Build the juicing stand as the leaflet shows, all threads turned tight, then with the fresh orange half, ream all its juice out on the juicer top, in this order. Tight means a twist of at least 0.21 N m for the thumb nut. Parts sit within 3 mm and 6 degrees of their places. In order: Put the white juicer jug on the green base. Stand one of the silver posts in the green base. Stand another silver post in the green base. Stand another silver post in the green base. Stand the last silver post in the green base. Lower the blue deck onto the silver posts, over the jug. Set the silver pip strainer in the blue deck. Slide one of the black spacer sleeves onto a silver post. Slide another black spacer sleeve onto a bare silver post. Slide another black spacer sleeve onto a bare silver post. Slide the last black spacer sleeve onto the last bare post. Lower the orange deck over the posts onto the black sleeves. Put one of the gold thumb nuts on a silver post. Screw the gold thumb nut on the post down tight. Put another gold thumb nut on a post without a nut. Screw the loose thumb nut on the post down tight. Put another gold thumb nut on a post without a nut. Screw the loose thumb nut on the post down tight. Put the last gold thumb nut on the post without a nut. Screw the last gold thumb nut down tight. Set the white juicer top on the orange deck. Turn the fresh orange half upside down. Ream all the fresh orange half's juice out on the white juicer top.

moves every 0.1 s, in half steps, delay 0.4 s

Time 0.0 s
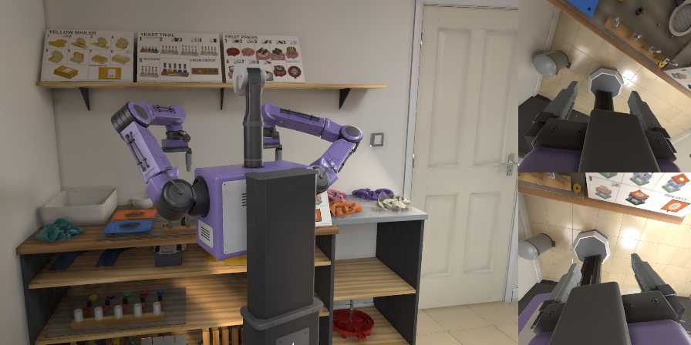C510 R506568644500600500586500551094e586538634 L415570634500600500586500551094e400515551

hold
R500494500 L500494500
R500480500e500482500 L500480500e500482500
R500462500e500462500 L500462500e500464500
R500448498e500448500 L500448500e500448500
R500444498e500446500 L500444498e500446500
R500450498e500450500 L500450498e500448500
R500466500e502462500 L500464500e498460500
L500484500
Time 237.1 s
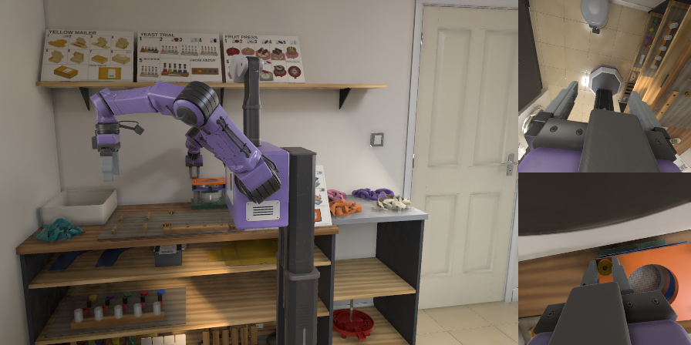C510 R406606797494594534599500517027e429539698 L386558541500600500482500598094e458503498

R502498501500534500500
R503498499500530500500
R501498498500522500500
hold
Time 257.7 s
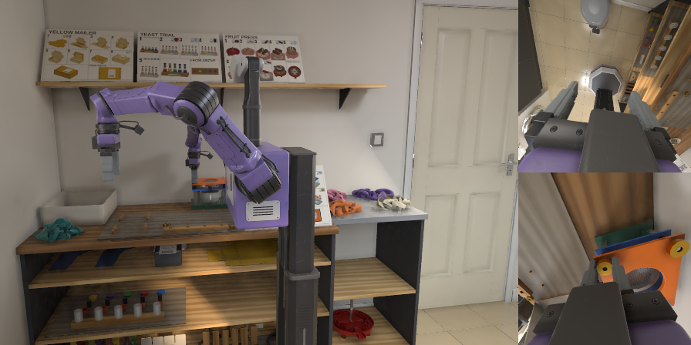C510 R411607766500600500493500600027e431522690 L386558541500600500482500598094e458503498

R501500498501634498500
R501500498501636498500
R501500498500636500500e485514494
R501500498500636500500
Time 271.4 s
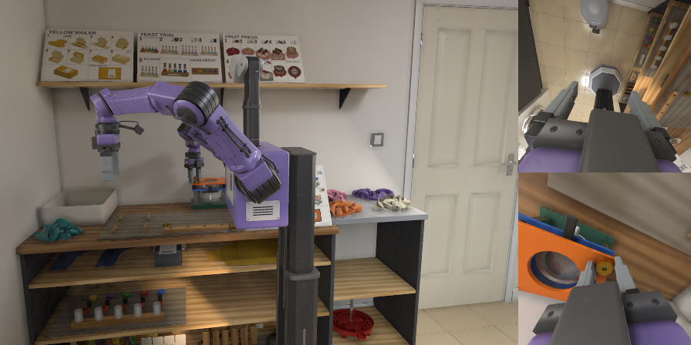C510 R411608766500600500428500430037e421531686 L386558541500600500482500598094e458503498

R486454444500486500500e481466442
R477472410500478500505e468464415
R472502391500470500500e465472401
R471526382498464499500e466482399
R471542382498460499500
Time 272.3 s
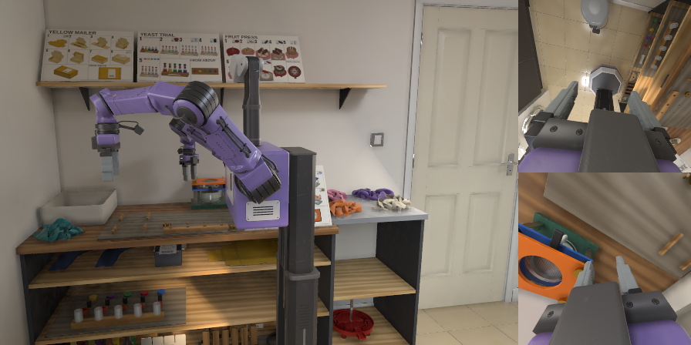C510 R407602748499600501441500419042e416524668 L386558541500600500482500598094e458503498

R472552384501456498500e494512411
R472552384500456500500e501508414
R472552386498456499500e506508418
R472550386498456499500e509510421
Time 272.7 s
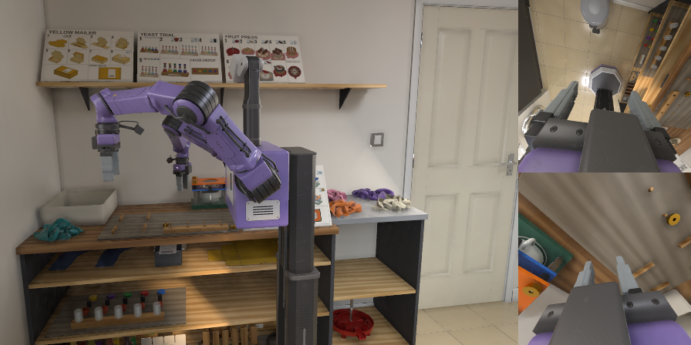C510 R402609730499600500461500408042e412523651 L386558541500600500482500598094e458503498

R473550389498456499500e512512425
R473548393498458499500e515502437
R478542406498464499500e518488462
R482532428500472500500e518478484
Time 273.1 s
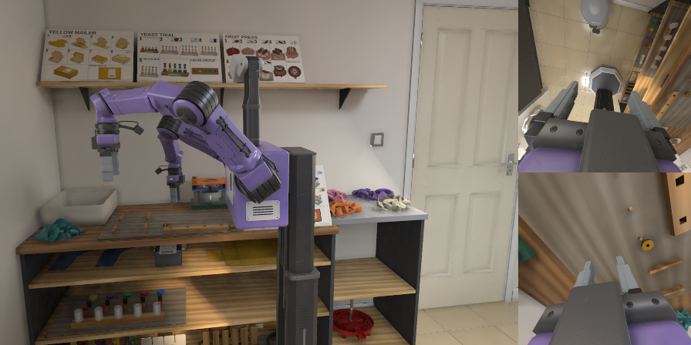C510 R396620707500600500491500400042e412524635 L386558541500600500482500598094e458503498

R489520454499482502500e512480496
R494510478e506488500
Re503494503
hold
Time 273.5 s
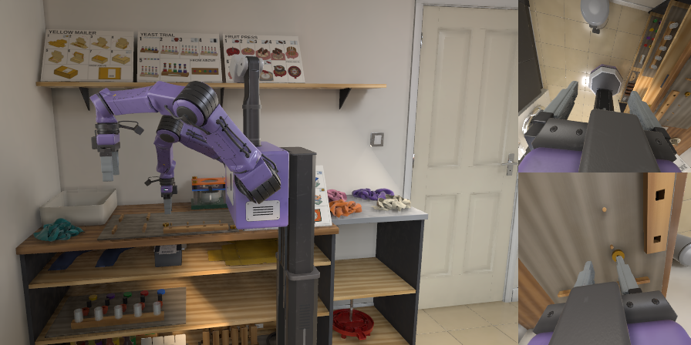C510 R391628688501600500516500401042e414525624 L386558541500600500482500598094e458503498

hold
hold
hold
hold
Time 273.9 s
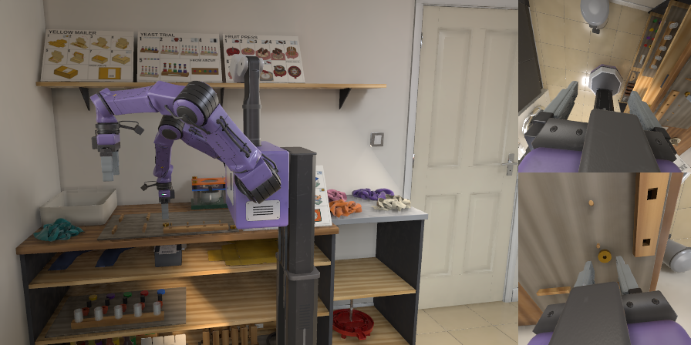C510 R390631682500600500524500403042e416523623 L386558541500600500482500598094e458503498

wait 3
R500520500
R502542501501498498500
R502554501
R500552500
R500534500
hold
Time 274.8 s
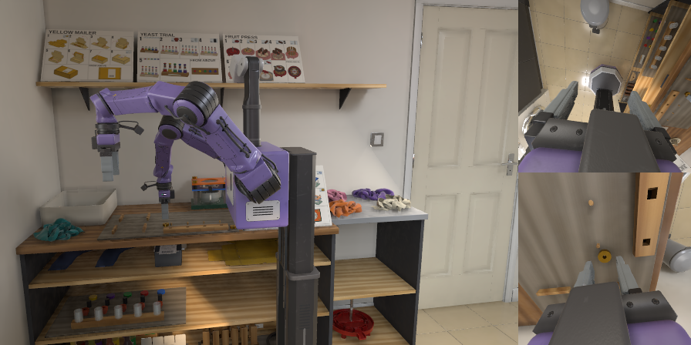C510 R390632682500600500524500403042e416523624 L386558541500600500482500598094e458503498

hold
hold
hold
R500500500500500500460
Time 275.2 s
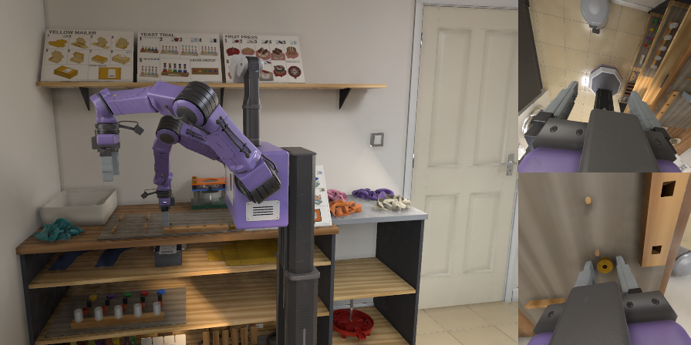C510 R390640682501600500525500403042e412527626 L386558541500600500482500598094e458503498

R500500500500500500460
R500500500500500500462
hold
R500496500
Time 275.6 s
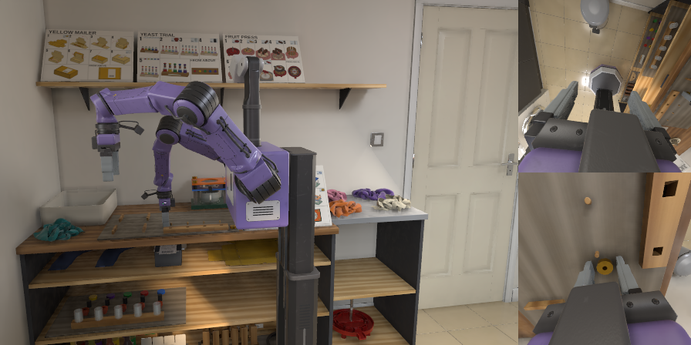C510 R390641682501600500525500403042e412528626 L386558541500600500482500598094e458503498

R502476501e508490490
R504452506500498500500e516476487
R520434530500488500500e517466501
R541430558500478500500e514460523
R558438585500466500500e509464547
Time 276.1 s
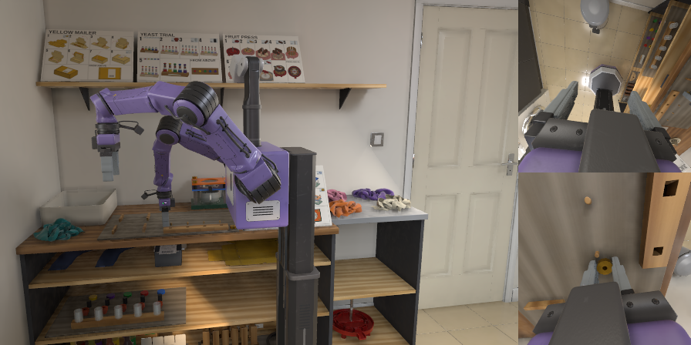C510 R390641682501600500525500403028e412528626 L386558541500600500482500598094e458503498

R565446599500460500500e505470561
R569452605500458500500e502474568
R569452605500458500500e503478571
R572452604501458498500
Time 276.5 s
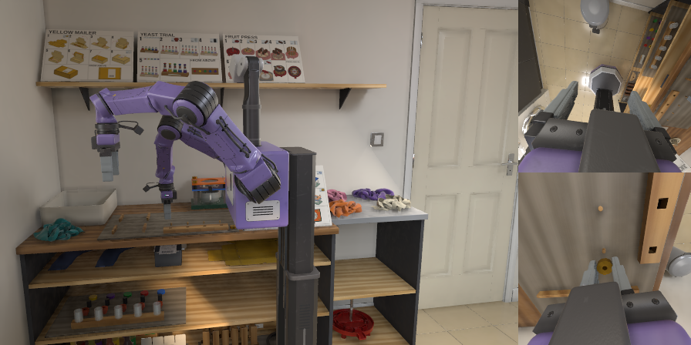C510 R393631687500600500531500405028e415522626 L386558541500600500482500598094e458503498

R570452603501456498500
R570452603501456498500
R569452605500456500500
R569452605500458500500e521488580
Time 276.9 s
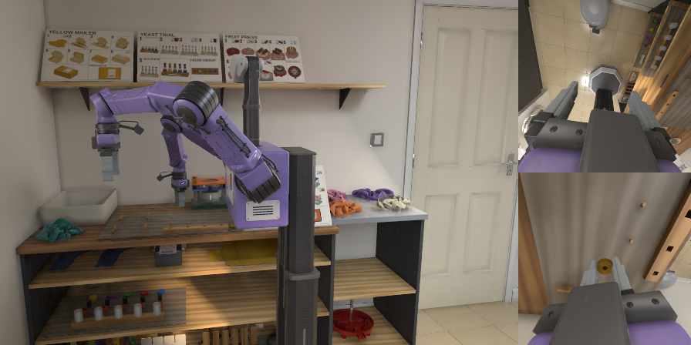C510 R405622705500600500554500416028e416517638 L386558541500600500482500598094e458503498

R569452605502458501500e523492579
R570452603503458499500
R570452603503456499500
R570452603501456498500
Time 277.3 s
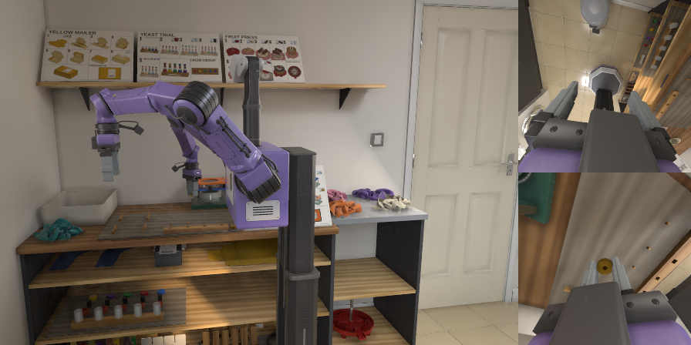C510 R417613723500600500574500433028e419513652 L386558541500600500482500598094e458503498

R569454605500456500500
R569454605500458500500
R570454603502458501500e551512580
R569454600503458499500
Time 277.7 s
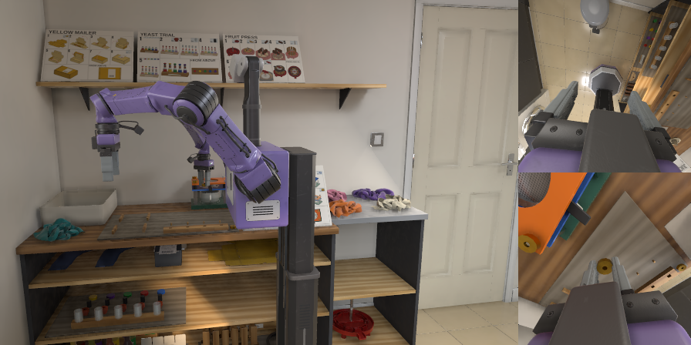C510 R429605742500600500589500455028e424512667 L386558541500600500482500598094e458503498

R563462593503462499500
R545488569501474498500
R527516539500486500500
R509522515
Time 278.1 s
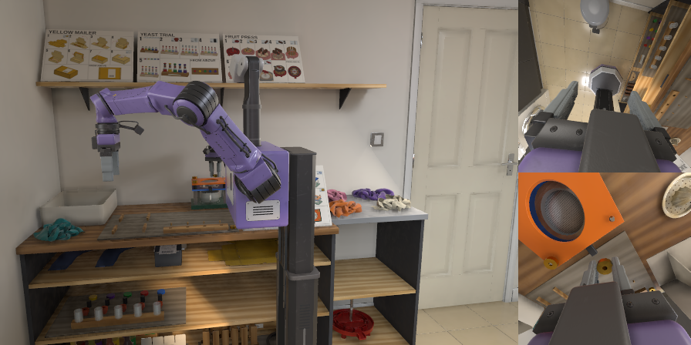C510 R440598758500600499597500477028e433512682 L386558541500600500482500598094e458503498

hold
R498502499
hold
hold
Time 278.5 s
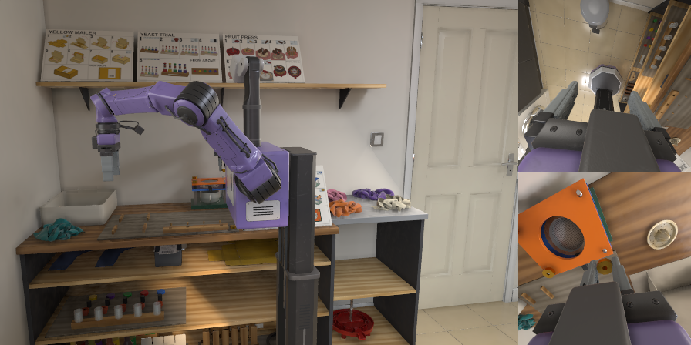C510 R451593774500600500600500498028e441516693 L386558541500600500482500598094e458503498

hold
hold
hold
hold
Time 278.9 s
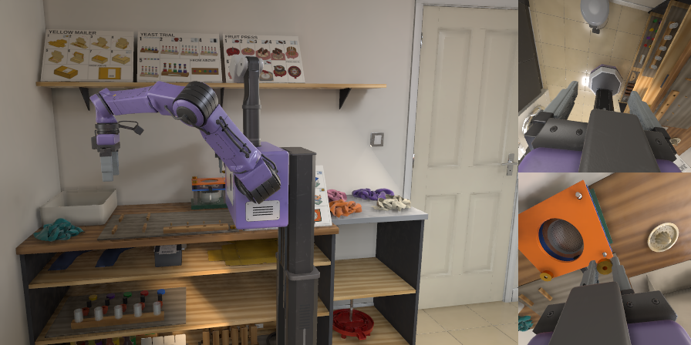C510 R451595774500600500600500499028e441517694 L386558541500600500482500598094e458503498

hold
R501518498
R500536496
R500548494
R498544495
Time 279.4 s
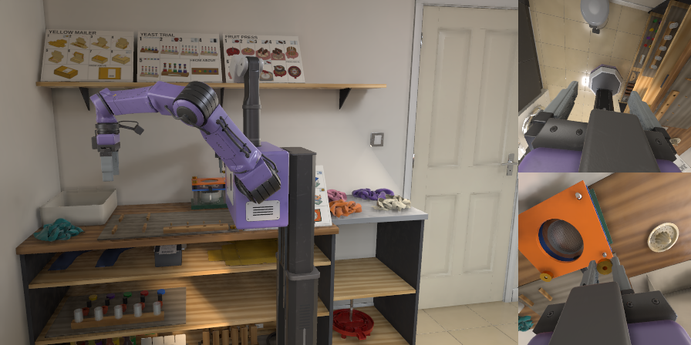C510 R451595774500600500600500499028e441517694 L386558541500600500482500598094e458503498

R499538497
R499530497
R501520498
hold
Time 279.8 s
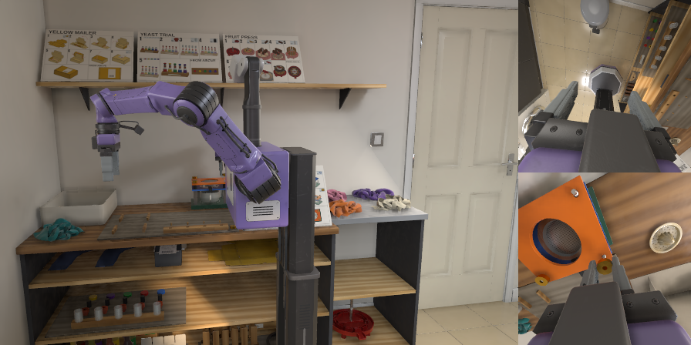C510 R451599774500600500600500499028e440518695 L386558541500600500482500598094e458503498

hold
hold
R500500500500544500504
R500500500500588500500e482512497
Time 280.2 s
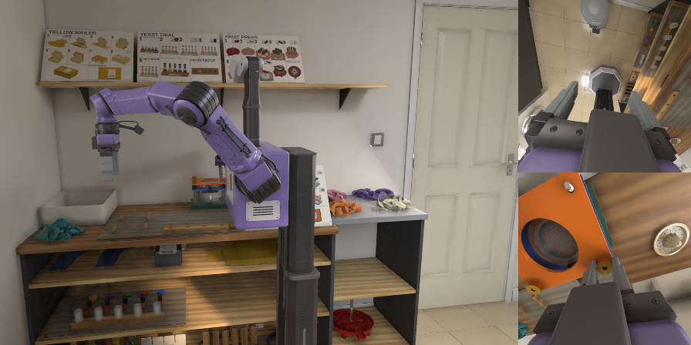C510 R451606773500600500600500499028e440520696 L386558541500600500482500598094e458503498

R498500499500618500500
R498500499500626500500
R500500500500626500500
R500500500500628500500
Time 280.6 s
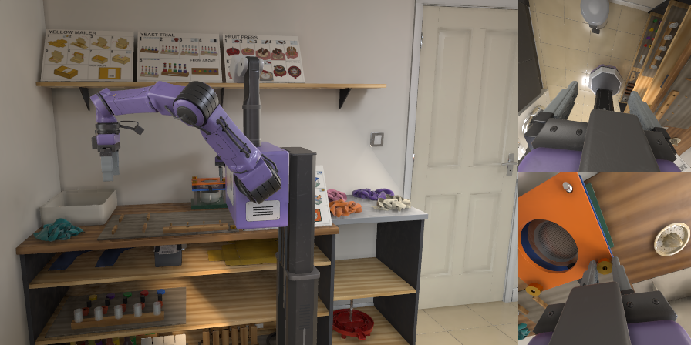C510 R451606773500600500600500493028e440520696 L386558541500600500482500598094e458503498

R500500500500628500500e484518498
R500500500501628498500
R500500500501628498500
R500500500500628500500
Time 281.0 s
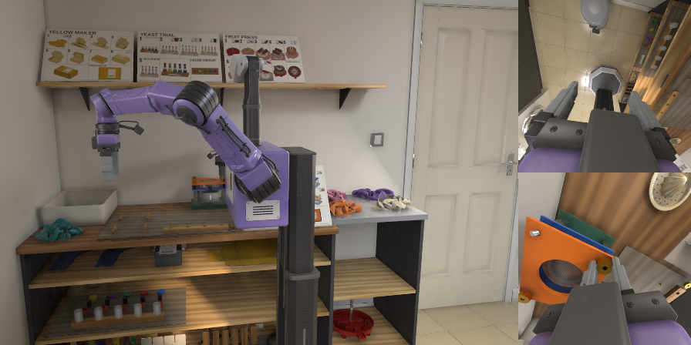C510 R451606773500600500568500427028e437522696 L386558541500600500482500598094e458503498

R500500500500628500500
R500500500500628500500
R500500500500626500500e490512498
R501500498500620500500
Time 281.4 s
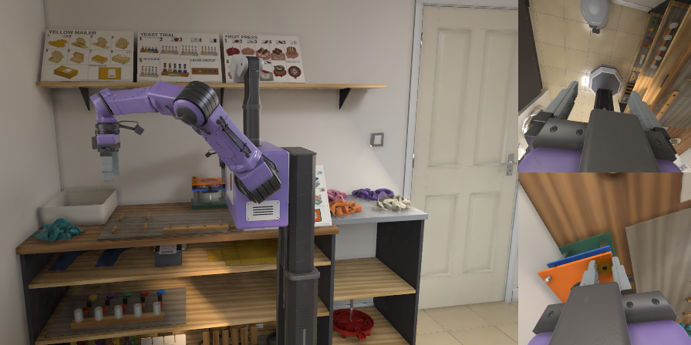C510 R451606773501600500497500400028e434525695 L386558541500600500482500598094e458503498

R501500498500584500500
hold
hold
R500500500500502500500
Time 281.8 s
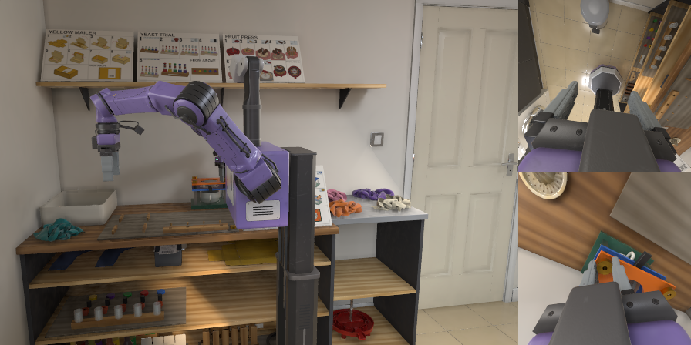C510 R451606774500600500427500431028e434526695 L386558541500600500482500598094e458503498

hold
R500500500500494500510
R500500500500458500509
R501500498500416500500
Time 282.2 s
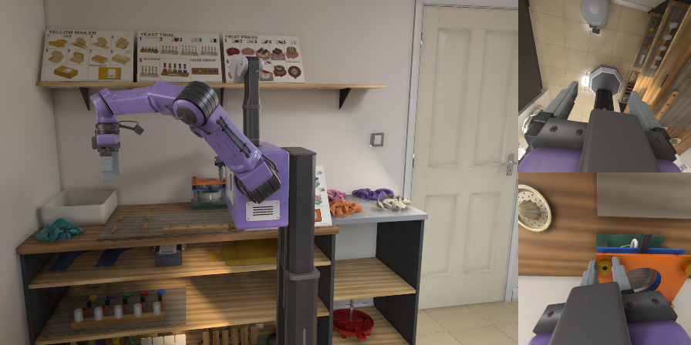C510 R451606774500600500407500462028e433527695 L386558541500600500482500598094e458503498

R501500498500388500500e504496502
R501500498500378500500
R500500500500374500500
R500500500500374500500
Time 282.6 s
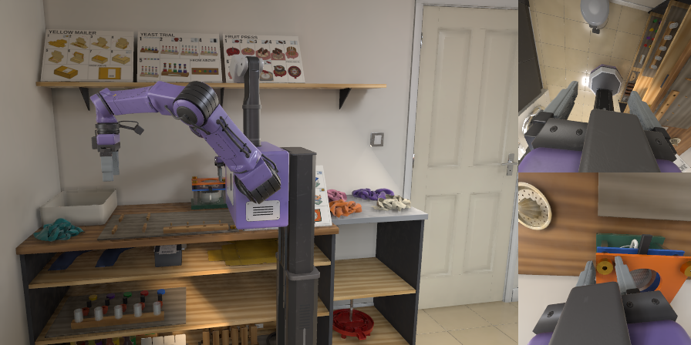C510 R451606774500600500410500456037e433527695 L386558541500600500482500598094e458503498

R500498500500374500500e506492500
R500498500500374500500
R500498500500374500500
R500500500500374500500
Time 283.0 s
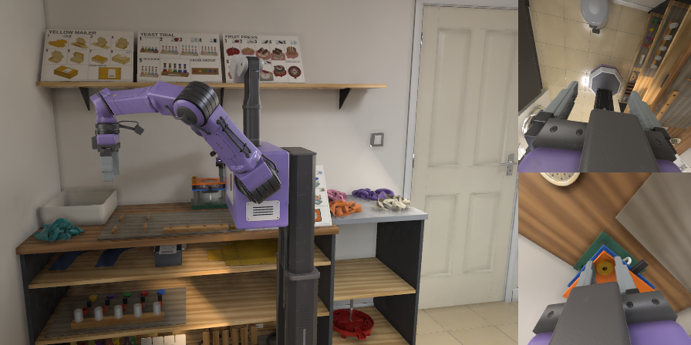C510 R451607773500600500452500412037e434526695 L386558541500600500482500598094e458503498

R500500500500374500500e510490502
R503500499500374500500
R501500498500376500500
R500500500500376500500
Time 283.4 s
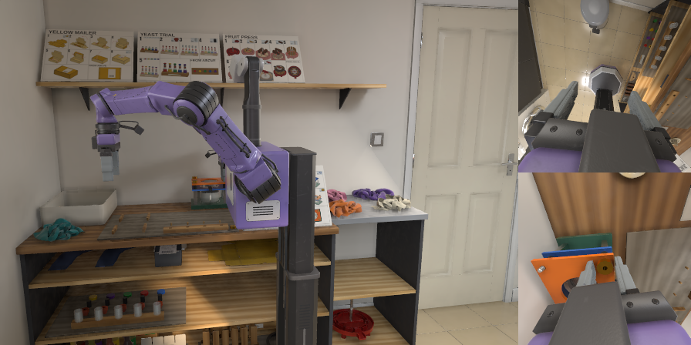C510 R451606773500600500537500407037e436524696 L386558541500600500482500598094e458503498

R500498500500374500500
R500498500500374500500e514490502
R500500500500374500500
R501500498501374498500
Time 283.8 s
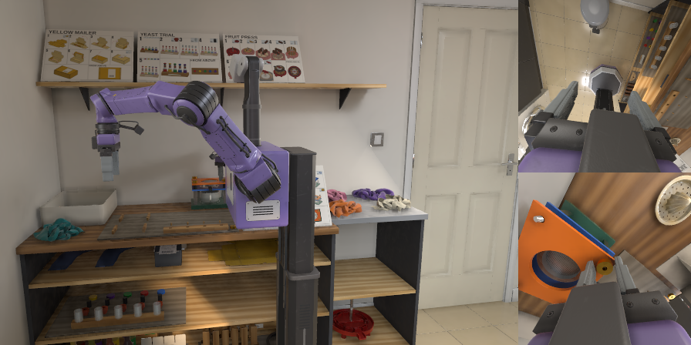C510 R451607773500600500591500459037e438522696 L386558541500600500482500598094e458503498

R500500500500374500500
R500500500500374500500
R500500500500376500500e513492501
R501500498500382500500e503498499
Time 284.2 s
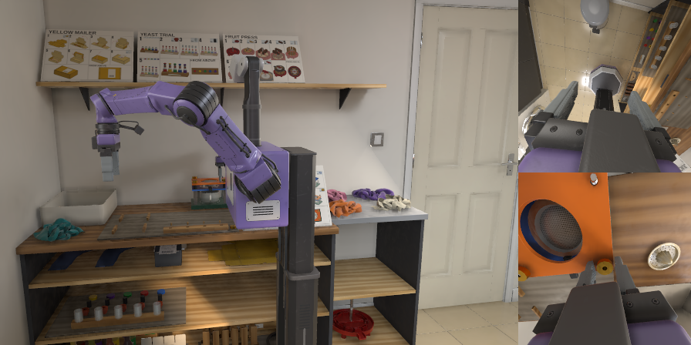C510 R451607773500600500594500534037e441519696 L386558541500600500482500598094e458503498

R501498498500418500500
R498498499500466500483
R500498500500532500500
R500500500500582500500
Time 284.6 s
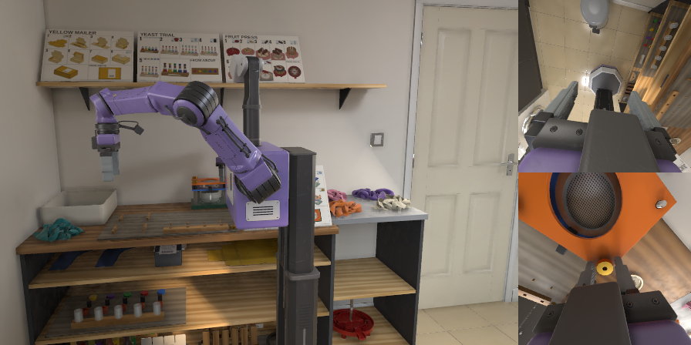C510 R451607773499600500543500590037e445517697 L386558541500600500482500598094e458503498

R500500500500614500500
R500500500501626498500e472516495
R500500500501628498500
R501500498500628500500
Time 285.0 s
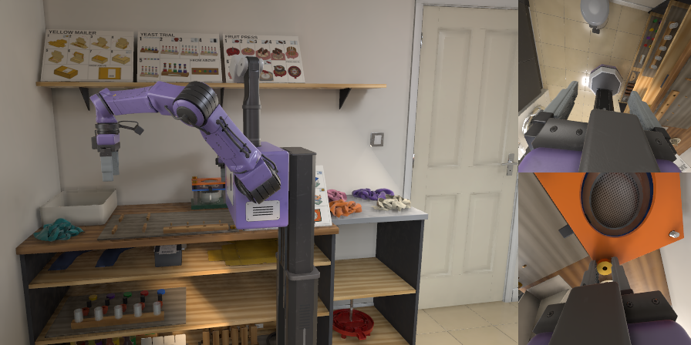C510 R451607773499600500516500599026e445517697 L386558541500600500482500598094e458503498

R501500498500628500500
R503500499500628500500e480516496
R501500498500628500500
R501500498500626500500
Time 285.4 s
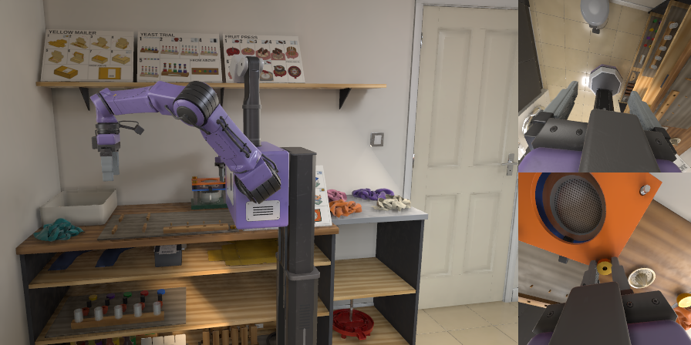C510 R451607773500600500577500563026e441520696 L386558541500600500482500598094e458503498

R501500498500626500500
R500500500498626499500e485516500
R500500500498628499500
R501500498498628499500
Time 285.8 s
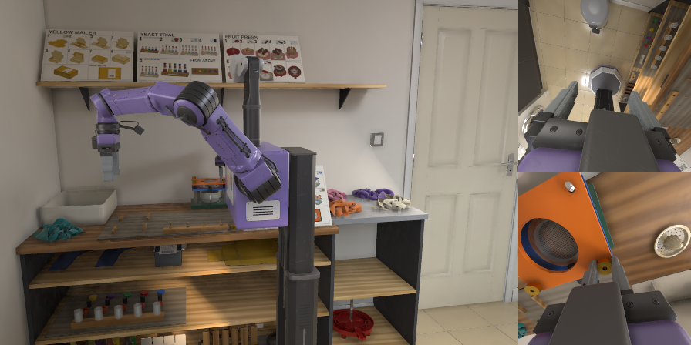C510 R451607773500600500600500490026e438522696 L386558541500600500482500598094e458503498

R501500498500628500500
R501500498500628500500e490512498
R501500498500628500500
R501500498498628499500
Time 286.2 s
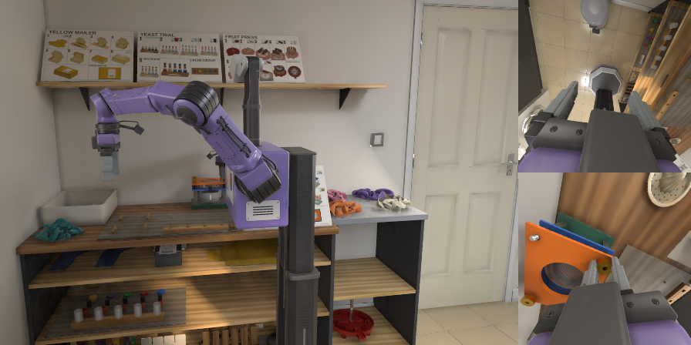C510 R451607773500600500571500430026e435524695 L386558541500600500482500598094e458503498

R501500498498628499500
R501500498500628500500e493510501
R501500498500628500500
R501500498500620500500
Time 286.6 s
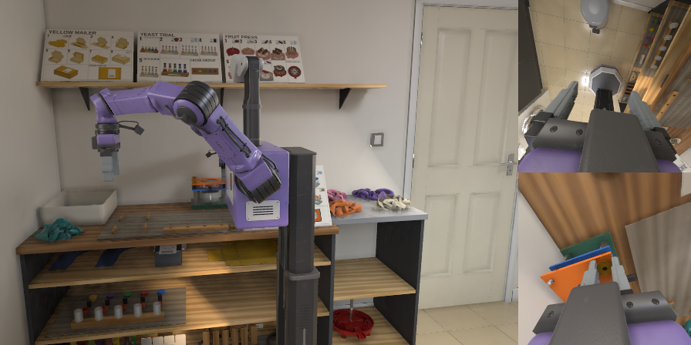C510 R451607773500600500501500400026e433526695 L386558541500600500482500598094e458503498

R500500500500584500500
hold
hold
R500500500500502500500
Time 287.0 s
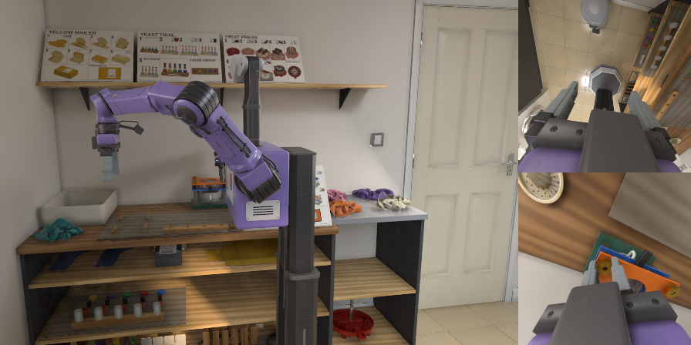C510 R451607773500600500423500436026e432527695 L386558541500600500482500598094e458503498

hold
R500500500500494500511
R500500500500456500500e496504498
R501500498500414500500
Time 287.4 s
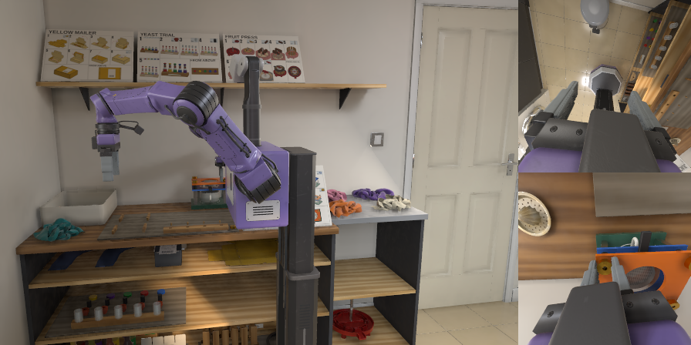C510 R451607773500600500405500468026e432528695 L386558541500600500482500598094e458503498

R501500498500386500500
R498498499500376500500
R500498500500374500500e504494500
R500498500500372500500
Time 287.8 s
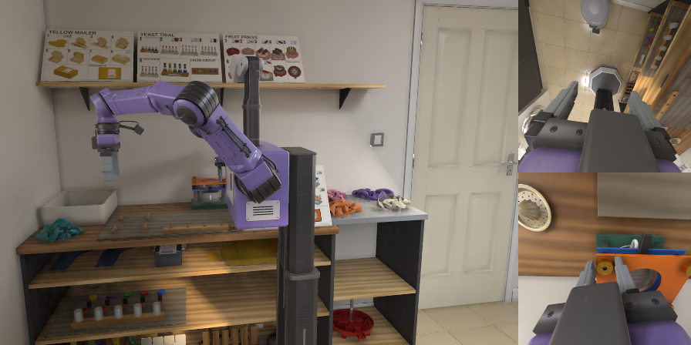C510 R451607773500600500411500455037e432528695 L386558541500600500482500598094e458503498

R500500500500372500500
R500500500500372500500
R500500500500372500500e508492501
R501500498500372500500
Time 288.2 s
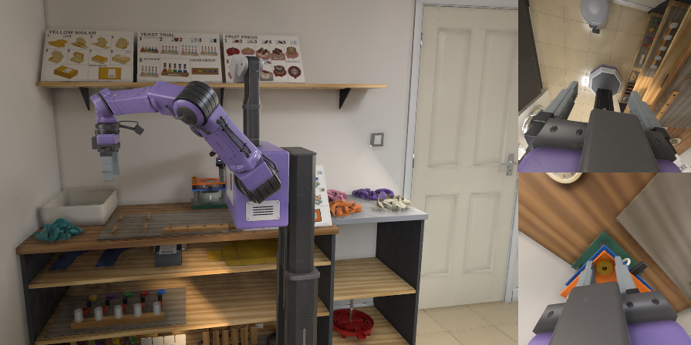C510 R451607773500600500457500410037e433527695 L386558541500600500482500598094e458503498

R501500498500372500500
R500498500500374500500e510490502
R500498500500374500500
R500498500500372500500
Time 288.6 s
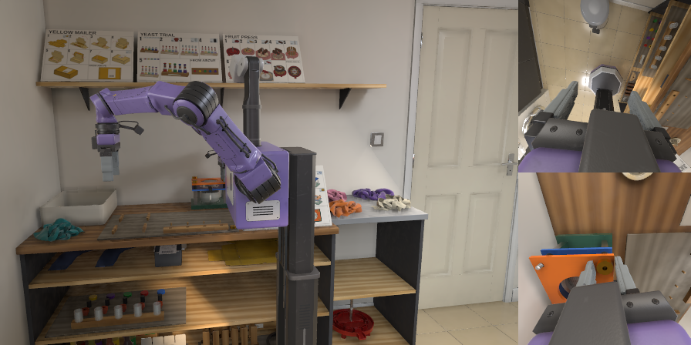C510 R451607773500600500542500409037e435525695 L386558541500600500482500598094e458503498

R500500500500372500500
R500500500500372500500e512490503
R500500500501372498500
R500500500501372498500
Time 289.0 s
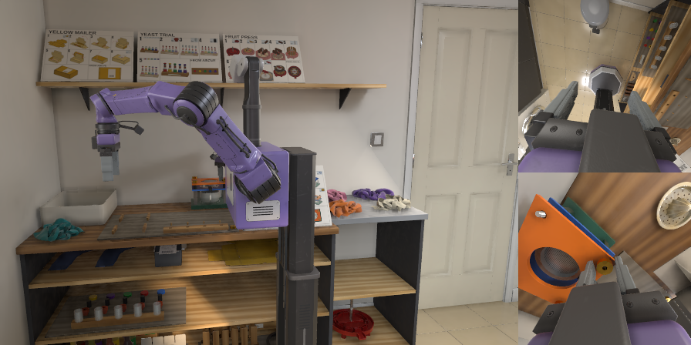C510 R451607773500600501594500465037e436523695 L386558541500600500482500598094e458503498

R500500500500374500500
R500500500498374499500
R500500500500374500500e520488504
R500500500500380500500
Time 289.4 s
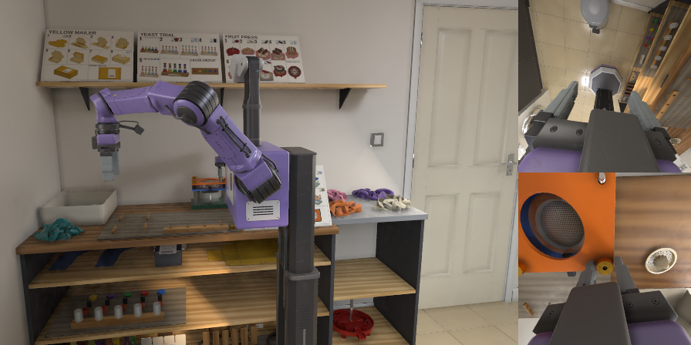C510 R451607773500600501591500542037e439521696 L386558541500600500482500598094e458503498

R501500498500416500500
R501498498500464500483
R500498500500530500500
R500500500500582500500
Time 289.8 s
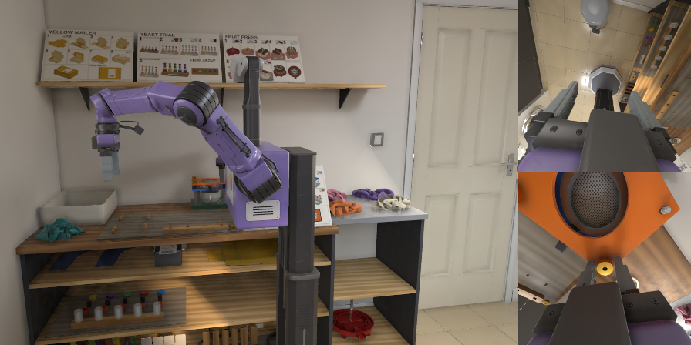C510 R451607774500600500535500594037e443518697 L386558541500600500482500598094e458503498

R500500500501616498500
R500500500501626498500e472518495
R500498500501628498500
R500498500500628500500
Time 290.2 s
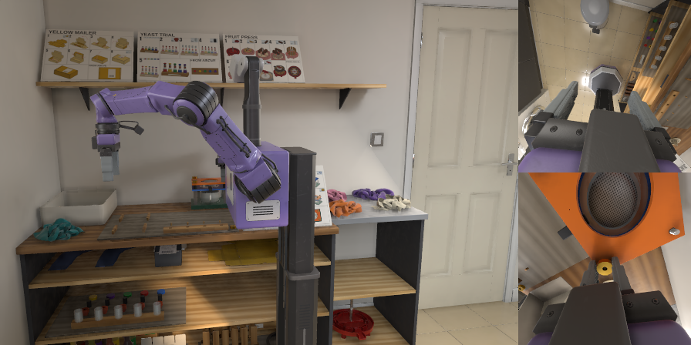C510 R451607773499600500522500598028e444517697 L386558541500600500482500598094e458503498

R501498498502628501500
R501498498502628501500e480514496
R501498498501626498500
R501498498500626500500
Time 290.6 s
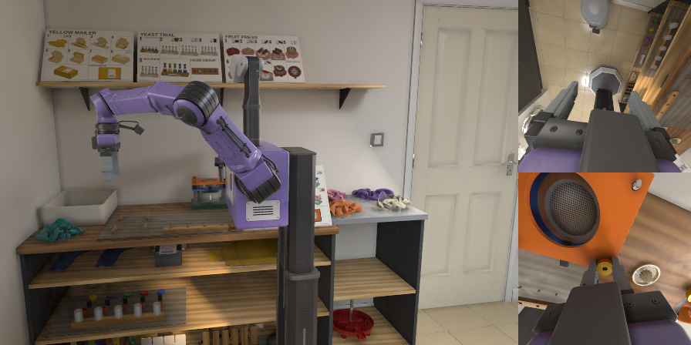C510 R451607773500600500577500563028e440520696 L386558541500600500482500598094e458503498

R501500498500628500500
R501500498500628500500
R501498498500628500500e486514498
R501498498500628500500
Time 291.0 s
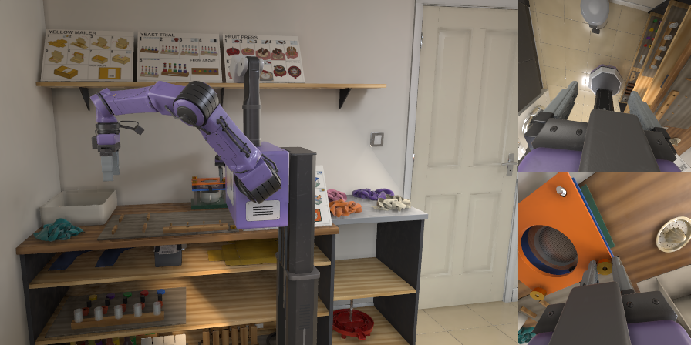C510 R451607773500600500598500481028e437522696 L386558541500600500482500598094e458503498

R501498498500628500500
R501498498499626497500
R501498498498626499500e491514501
R501500498500628500500
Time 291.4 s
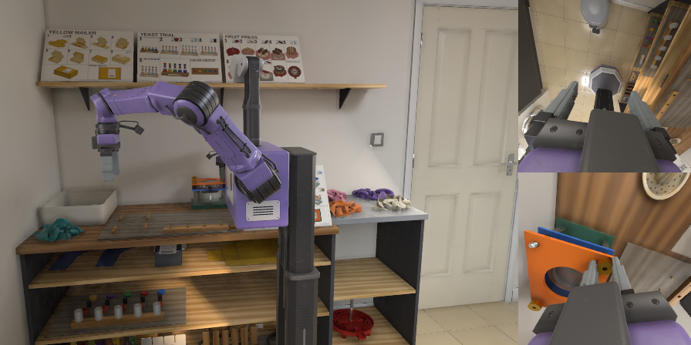C510 R451607773500600500556500417028e435524695 L386558541500600500482500598094e458503498

R501500498500628500500
R501500498500628500500
R501500498500628500500e493510501
R501500498500620500500
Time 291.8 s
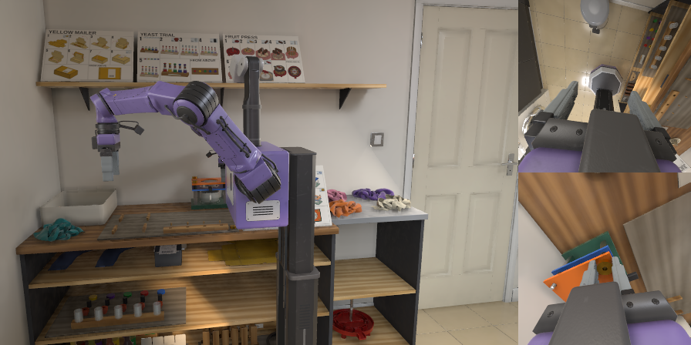C510 R451607773500600500481500402028e434526695 L386558541500600500482500598094e458503498

R501500498500584500500
R500500500498542499500
hold
hold
